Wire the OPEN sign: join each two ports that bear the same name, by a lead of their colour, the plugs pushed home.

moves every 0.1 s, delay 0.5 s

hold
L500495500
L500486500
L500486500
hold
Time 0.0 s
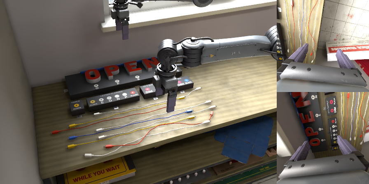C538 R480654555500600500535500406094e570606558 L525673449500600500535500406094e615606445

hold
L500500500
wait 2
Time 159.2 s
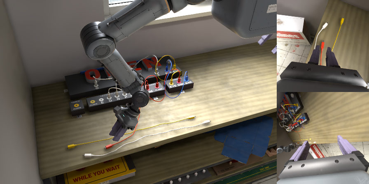C538 R658670550447585495584553512094e733601493 L473724450446579471451499587024e468605445

L491517495
L494515498
L498511499
L500506500
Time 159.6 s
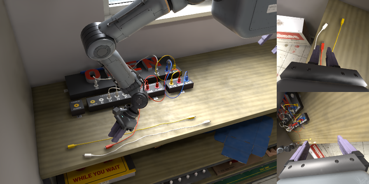C538 R658670550447585495584553512094e733601493 L471726450446578470451500587024e469606445

hold
hold
L500500500500500500482
hold
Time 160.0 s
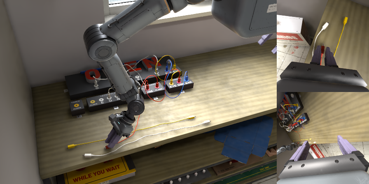C538 R658670550447585495584553512094e733600493 L468733448446578470451500587017e470608448

hold
hold
hold
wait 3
L501488504502499499500
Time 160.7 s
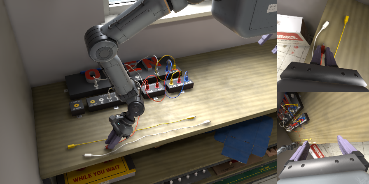C538 R658670550447585495584553512094e733600493 L468734448446578470451500587017e471609448

L503477508504497499500
L502473511509495498500
L504475513514493497500
L505477516516492496500
L505480520516492496500
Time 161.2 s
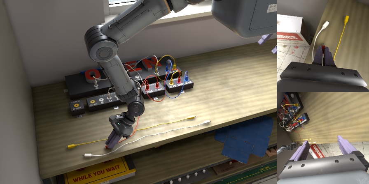C538 R658670550447585495584553512094e733600493 L468734448446578470451500587010e471609448

L506484524516491496500
L507487525516491496500
L508491526516492496500
L508493527517492496500
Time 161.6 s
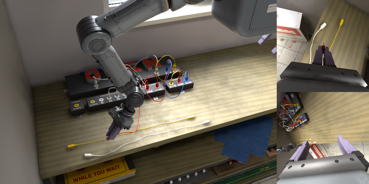C538 R658670550447585495584553512094e733600493 L469723452450584477445490583010e465598443

L508496528517492497500
L508497528516492497500
L509498528516492496500
L508498528516492496500
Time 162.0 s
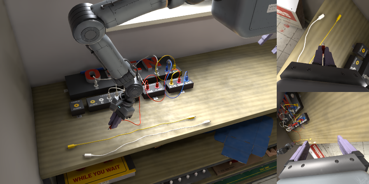C538 R658670550447585495584553512094e733600493 L472716462457590492434475570010e463587439

L508498527516492496500
L508498528516491496500
L509498529516491495500
L509498528515491494500
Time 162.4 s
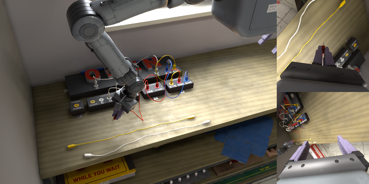C538 R658670550447585495584553512094e733600493 L475714475462592510424463554010e462585437

L508498528514491493500
L508498528514491492500
L508498529514491492500
L508498528514491492500e502511507
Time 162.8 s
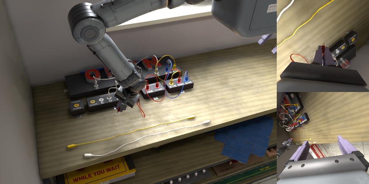C538 R658670550447585495584553512094e733600493 L479713487465590527416457533011e463588438

L508498528514491492500
L508498529514491492500
L509499528514491492500
L509501528514491492500
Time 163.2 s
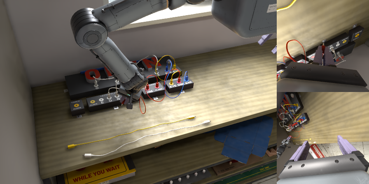C538 R658670550447585495584553512094e733600493 L483712499470585542408462512011e464592439

L509503528514491492500
L508505528513491492500
L508510526513491492500
L507514523513492492500
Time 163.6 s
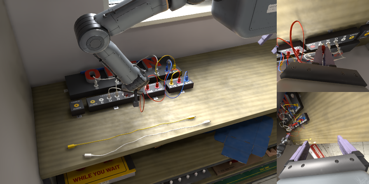C538 R658670550447585495584553512094e733601493 L486711512473579556404473491011e466598442

L506516517508495495500
L503514511503498498500
L501508506
hold
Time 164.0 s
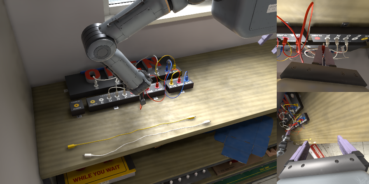C538 R658670550447585495584553512094e733601493 L490712525473569567404489474011e470607445

hold
hold
hold
L499503500
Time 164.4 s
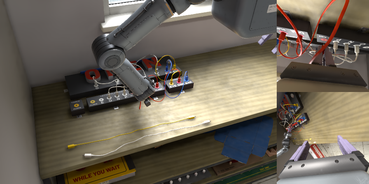C538 R658670550447585495584553512094e733601493 L492718532473562574406500465011e476617448

L499506500e502504505
L500506500
L500505500
L502507497499500500500
L504510495497500500500
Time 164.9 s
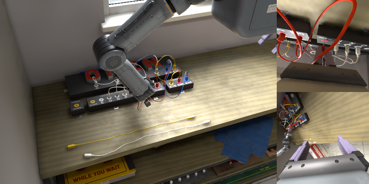C538 R658670550447585495584553512094e733601493 L493719533473562574406500465011e477618449

L506513494496501499500
L507516492495501499500
L508518491495501498500
L509519489494501498500
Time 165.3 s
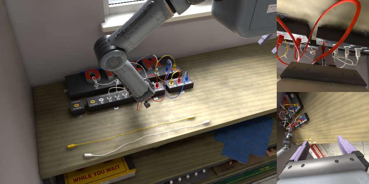C538 R658670550447585495584553512094e733601493 L492721533473562574406500465011e477619450

L510519489
L509518490
L506512493495501498500
L504507496497501499500
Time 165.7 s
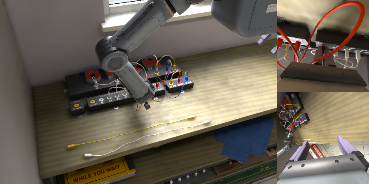C538 R657670550447585495584553512094e733601493 L492724533472562573406499465011e479621450

L503505497498500499500
hold
hold
hold
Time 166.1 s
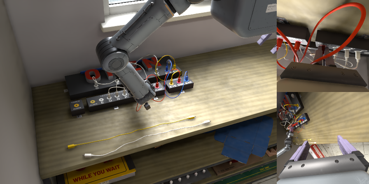C538 R657670550447585495584553512094e733601493 L492724533472562574406500465011e479621450

L502503498499500499500
L500501499500500500510
L500500500500500500506
hold
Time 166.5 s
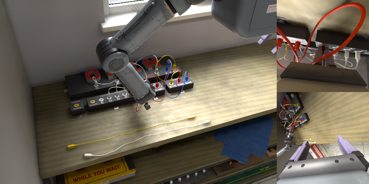C538 R657670550447585495584553512094e733601493 L492724533472562574406500465010e479621450

hold
L501499498500500500506
L504490490
L507481480499501500500
L507476478494505501500e482475490
L506473483490509503500e477467493
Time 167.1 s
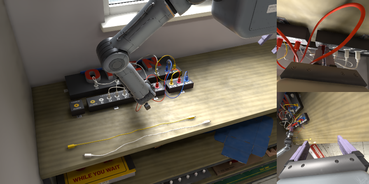C538 R658670550447585495584553512094e733601493 L492724533472561574406500465019e479621450

L503471490488511504500
L503471491487512504500
L500471491487513504500
L496473489487513504500
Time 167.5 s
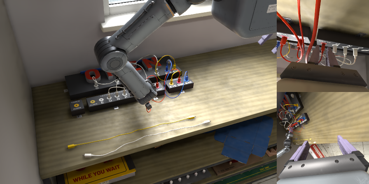C538 R658670550447585495584553512094e733601493 L494720528473562574406499465025e477618447

L490479484486512504500
L486486480486512504500
L483492477486513504500
L482497475486513503500
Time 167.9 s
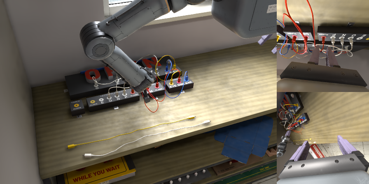C538 R658670550447585495584553512094e733601493 L496707522480573565402490481025e467602443

L482500475487512503500
L482502476487512504500
L482504475486512504500
L482505475486512504500
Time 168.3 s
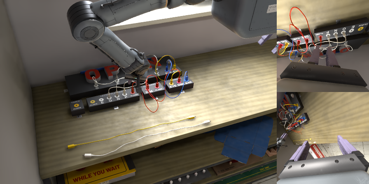C538 R658670550447585495584553512094e733601493 L492698516486584552402482503025e462585439

L483506475486512504500
L485507475486512504500
L486507475487512505500
L486508474488513506500
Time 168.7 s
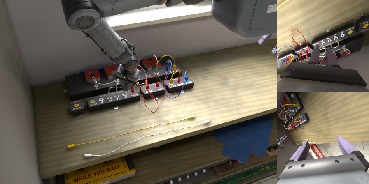C538 R658670550447585495584553512094e733601493 L485697505490592537406479526025e461575436

L487510473489513508500
L488511473490512510500
L489511473491512511500
L489511474492512511500
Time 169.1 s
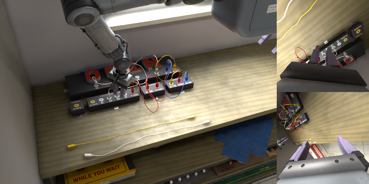C538 R658670550447585495584553512094e733601493 L477699493489598518414481547025e461573436

L489512474492512511500
L489512473492512511500
L489511473492512512500
L489511474491513512500
